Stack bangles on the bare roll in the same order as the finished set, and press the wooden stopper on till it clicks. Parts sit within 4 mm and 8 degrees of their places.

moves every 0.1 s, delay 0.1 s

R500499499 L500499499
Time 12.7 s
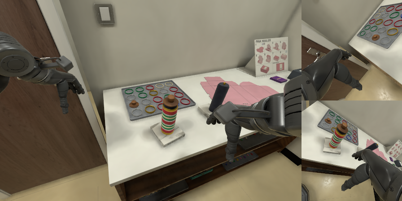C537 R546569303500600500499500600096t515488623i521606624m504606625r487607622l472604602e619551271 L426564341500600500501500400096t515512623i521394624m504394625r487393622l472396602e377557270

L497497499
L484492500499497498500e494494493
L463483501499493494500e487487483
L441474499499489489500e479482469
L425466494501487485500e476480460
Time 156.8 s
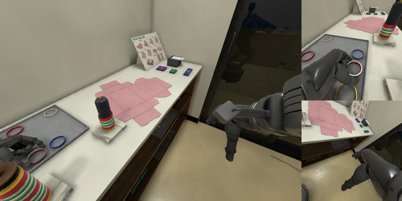C537 R546568304500600500499500600096t515488623i521606624m504606625r487607622l472604602e619552272 L387607311557582501502500400038t515489625i515415626m506457575r490460566l479461560e361550211

Lt500502500i500501500
Lt500496500i500504500m500500498r500500499l500500499
Lt500495500m500500497r500500497l500500497
L500497500i500505500m500500497
L500494500t500495499i500506499m500500497r500500497l501500497
L501489499m500500497r500500497l501499498
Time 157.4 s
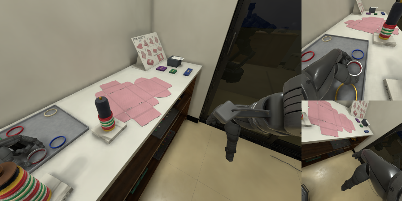C537 R546568304500600500499500600096t515488623i521606624m504606625r487607622l472604602e619552272 L387607311557582501502500400036t515488625i515418626m506457572r490460564l479461558e361550211

L502485499t500494500m500500497l501499498
L507477503500501500500i501505500m500500497r500499498l500499498
L513470507500502499500
L522461513500504499500
L529455517500505499500m500499499r500499498l500500499
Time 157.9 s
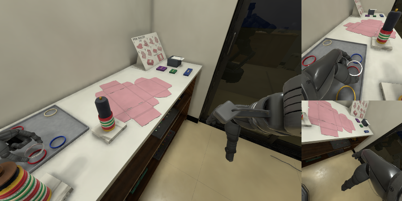C537 R546568304500600500499500600096t515488623i521606624m504606625r487607622l472604602e619552272 L389599313557582501501500400036t515488625i515419625m506456567r490459560l479460554e361550211

L535454520500505499500
L539457522500505499500
L542461523500505498500
L544465524500505498500
L546467526500505498500e505498547
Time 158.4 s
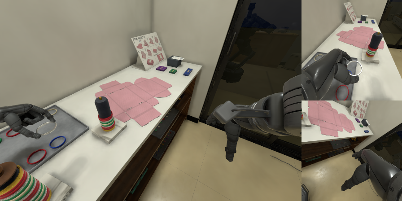C537 R546568304500600500499500600096t515488623i521606624m504606625r487607622l472604602e619551272 L406578322559581496493500400036t515488625i515418625m506456566r490458559l479460553e361552225

L547470527500506499500
L548471527500506499500
L549474527500505499500
L548476527500505499500
L546480525500505499500
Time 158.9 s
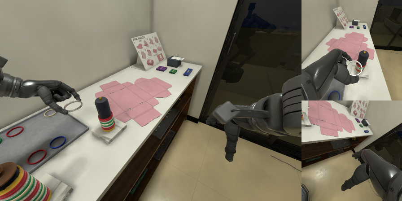C537 R546569304500600500499500600096t515488623i521606624m504606625r487607622l472604602e619552272 L429564336560579490483500401036t515488625i515418625m506456566r490458559l479460553e365550249

L539486520501504499500
L530493515501503499500t501495499i500506500e515494525
L518498510
L510499505
L504500501
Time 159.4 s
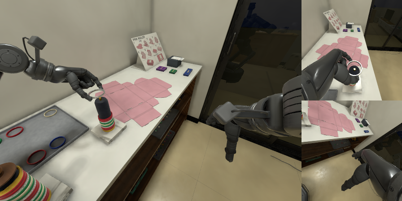C537 R546569304500600500499500600096t515488623i521606624m504606625r487607622l472604602e619552271 L446558346560579486477500403036t515488624i515419625m506456566r490458559l479460553e374548265

hold
hold
L500499499
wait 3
L500499498
hold
hold
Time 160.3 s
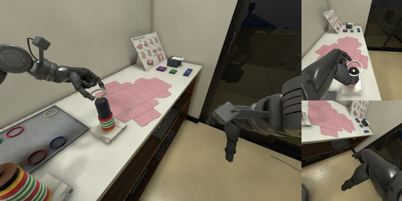C537 R546569304500600500499500600096t515488623i521606624m504606625r487607622l472604602e619552271 L447559346560578486477500403036t515488624i515419625m506456566r490458559l479460553e374548266

hold
L500507499
L500516499500501500500
L500520499
L500519499
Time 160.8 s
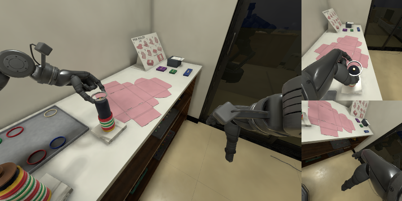C537 R546569304500600500499500600096t515488623i521606624m504606625r487607622l472604602e619552271 L447563346560578485476500403036t515488624i515419625m506456566r490458559l479460553e374549265

L500520499
L500523499
L500527499
L500530499
L501529499
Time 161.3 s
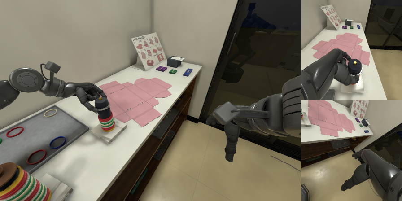C537 R546569304500600500499500600096t515488623i521606624m504606625r487607622l472604602e619552271 L447575346560578485476500403036t515488624i515419625m506456566r490458559l479460553e373554264

L501524499e499505498
L501517499
L500510499
L500505499
hold
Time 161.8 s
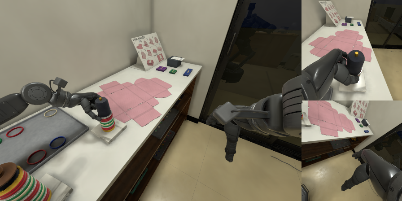C537 R546569304500600500499500600096t515488623i521606624m504606625r487607622l472604602e619552271 L447585346560578485476500403036t515488624i515419625m506456566r490458559l479460553e372557262

hold
hold
L500498499t500497500i500503500
L499496499t499500500i500500501
L496492500t500501500i500499500
L494487501t500502500i500499500
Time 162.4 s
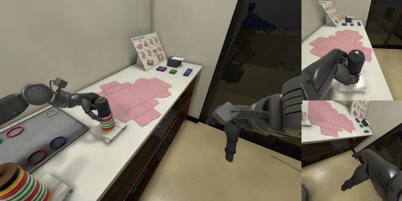C537 R546569304500600500499500600096t515488623i521606624m504606625r487607622l472604602e619552271 L447585346560578485476500403037t515489624i515418626m506456566r490458559l479460553e372557262

L495477500t500503500i500498499
L498466499500498500500t500503500i500497500
L500452498499492500500t500508500i500492500m500501503r500500502l500500502
L498445497499485500500i500492500m500501505r500502503
L483448492500480501500m500500506r500503504
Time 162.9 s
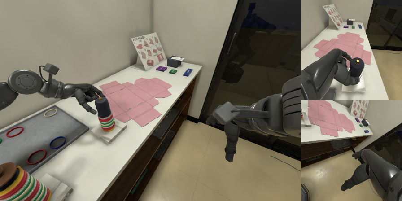C537 R546569304500600500499500600096t515488623i521606624m504606625r487607622l472604602e619552271 L445572346561578487480500402044t515493624i515413626m506456567r490458559l478460554e372553262

L465460486500479501500m500500504r500502503l500500502e487483474
L451472482500479501500m500500503r500500502e483491464
L445483480499480500500r500500502l500500502e483496459
L443488480499480500500r500500502l500500502e485501459
L443489480499480500500r500500502
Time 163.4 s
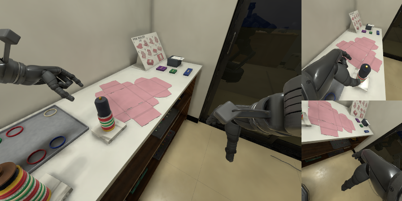C537 R546569303500600500499500600096t515488623i521606624m504606625r487607622l472604602e619552271 L428554341561579509515499401051t515498624i515408625m506457574r490461564l478460557e366546249

L444490480499480501500r500499502l501501502
L444490480499480501500
L444490480500480501500
L444489479500480501500
L444490479499479501500
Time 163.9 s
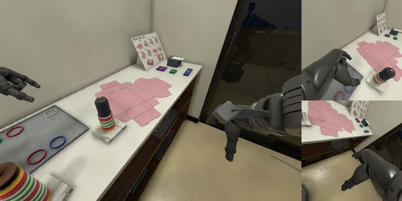C537 R546569304500600500499500600096t515488623i521606624m504606625r487607622l472604602e619552272 L399550332554579528548498412051t515498624i515408625m506457574r490460566l479461559e361549231

L444490480499479501500
L445492481499480501500
L444494482499480501500
L445500483499480501500
L444506483499479501500
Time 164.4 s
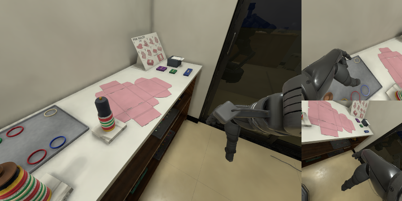C537 R546569304500600500499500600096t515488623i521606624m504606625r487607622l472604602e619552272 L370546324540580544576498435051t515498624i515408625m506457574r490460566l479461560e361551220

L446515486500479501500
L449523488500479501500e500506485
L456534493499479501500e501505486
L463541497499479501500e500505490
L471549501499479501500
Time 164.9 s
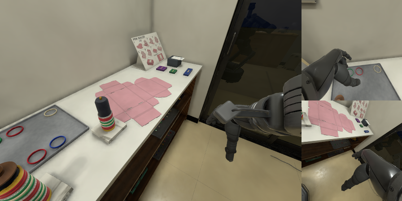C537 R546568304500600500499500600096t515488623i521606624m504606625r487607622l472604602e619552272 L343555318522581555594498465051t515498624i515408625m506457574r490460566l479461560e361553212

L479553503500479501500
L487557506500480501500
L493557508500480501500
L497557510499479501500
L499554510499479501500
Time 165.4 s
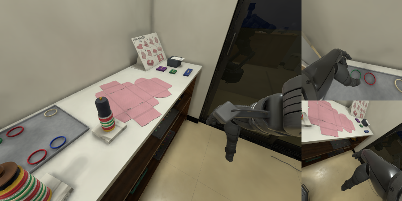C537 R546569304500600500499500600096t515488623i521606624m504606625r487607622l472604602e619552272 L332583320501581558600499500051t515498624i515408625m506457574r490460566l479461560e361553213

L501544509500482501500
L501532506500486501500
L501519503500491500500
L501510501
L501503500500498500500
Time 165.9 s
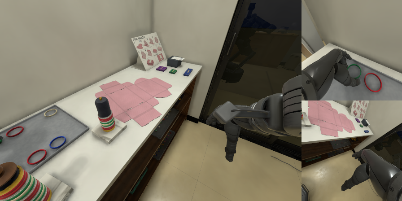C537 R546569304500600500499500600096t515488623i521606624m504606625r487607622l472604602e619552272 L331603324485582555596500527051t515498624i515408625m506457574r490460566l479461560e361553226

hold
hold
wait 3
L502497500
hold
hold
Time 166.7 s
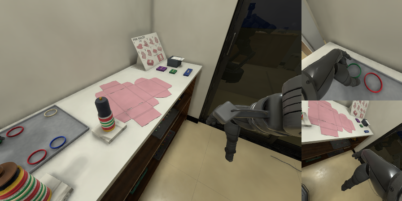C537 R546569304500600500499500600096t515488623i521606624m504606625r487607622l472604602e619552272 L331604324484582555596500528051t515498624i515408625m506457574r490460566l479461560e361554227

hold
L501504499t500498500i500501500
L501510499t500495500i500505500m500500498r500499498l500500499
L501511499500500499500t500497500i500502500m500500501r499500500l500501500
L501507499t500496500i500503500m500500501l500501500
Lt500501500i500501500m500500501r500500501l500500501
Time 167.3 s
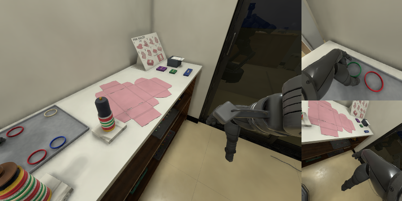C537 R546569304500600500499500600096t515488623i521606624m504606625r487607622l472604602e619552272 L331608324484582555596500528046t515495624i515411625m506457573r490460565l479461559e361554228

Lt500501500i500501500
L501500499t500501500i499500500
Li499500500
hold
Lt500495500i500505500
L501500498
L501501498
Lt499496500i499505500
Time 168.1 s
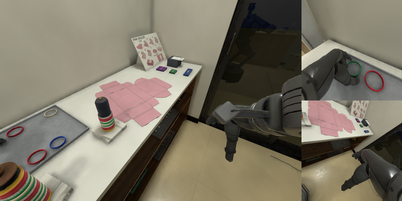C537 R546569304500600500499500600096t515488623i521606624m504606625r487607622l472604602e619552272 L331608324484582555596499528042t516492624i515413625m506456574r490460566l479461560e361554228

L501500499500500500500t499496500i499505500
Lt499496500
Lt500499500i500502500
Lt499496500i500504500m500500498r500500498l500500498
L501499500m500500497r500500497
L501496500i500505500m500500497l501500497
L501492500m500500497r500500497
L501487499
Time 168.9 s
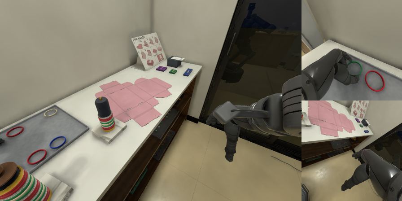C537 R546569304500600500499500600096t515488623i521606624m504606625r487607622l472604602e619552272 L331608324484582555596499528037t515489624i515417625m506456572r490460564l479461558e361554227

L501479498500502500500t501496500i500504500m500500498r500499498l500499498
L501470496501506500500
L501459493501511500500
L500448490501516500500
L501442489500519500500e500500472
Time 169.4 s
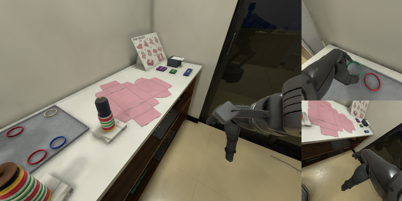C537 R546569304500600500499500600096t515488623i521606624m504606625r487607622l472604602e619552272 L331597323489582556598499521037t515489625i515417625m506456569r490459561l479460555e361553222

L501440489500520499500e500504477
L503439491501520499500
L505439492501520500500
L510440493501520500500
L516441495501520500500
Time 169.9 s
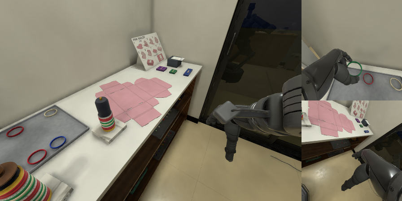C537 R546569304500600500499500600096t515488623i521606624m504606625r487607622l472604602e619552272 L333568318509581558599498488037t515489625i515417625m506456569r490459561l479460555e361553212

L524445498501520500500
L532450501500520500500
L540457504500520500500
L546465508501520499500
L552474511501520499500
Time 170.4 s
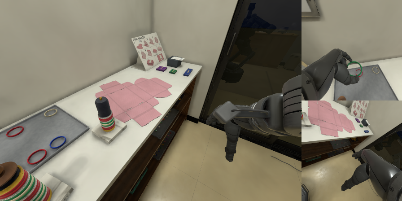C537 R546569304500600500499500600096t515488623i521606624m504606625r487607622l472604602e619552272 L346543318528581552589498455037t515489625i515417625m506456569r490459561l479460555e361551218

L555483514501520500500
L557492515500520500500
L558499517500520499500
L558503517501520499500
L557506517501520499500
